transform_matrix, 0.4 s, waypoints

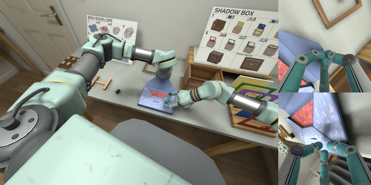R 442 48 44, -19 65 -74, -73 -59 -33, 11, tips 0 -14 146, 12 7 146, -12 6 147. L 609 143 78, 47 9 -88, 86 16 48, 0, tips 0 8 147, 6 -4 145, -5 -4 145. Base. Head 29 53. Camera 91 36 582, 52 29 -81, 48 -88 0
right matrix: 0.653 -0.734 -0.187 0.442 -0.481 -0.592 0.646 0.048 -0.585 -0.332 -0.740 0.044; gripper: 0.011; thumb: 0.000 -0.014 0.146; index: 0.012 0.007 0.146; middle: -0.012 0.006 0.147
left matrix: -0.185 0.862 0.471 0.609 0.983 0.160 0.094 0.143 0.006 0.480 -0.877 0.078; gripper: 0.000; thumb: 0.000 0.008 0.147; index: 0.006 -0.004 0.145; middle: -0.005 -0.004 0.145
base: 0.000 0.000 0.000
head: 0.501 0.932

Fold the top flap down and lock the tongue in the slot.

right matrix: 0.652 -0.735 -0.187 0.442 -0.481 -0.592 0.647 0.048 -0.586 -0.332 -0.740 0.044; gripper: 0.012; index: 0.013 0.008 0.148; middle: -0.012 0.007 0.147
left matrix: -0.179 0.755 0.631 0.617 0.984 0.133 0.120 0.144 0.006 0.642 -0.767 0.060; gripper: 0.008; thumb: 0.000 -0.008 0.137; index: -0.012 0.007 0.133; middle: 0.013 0.007 0.133
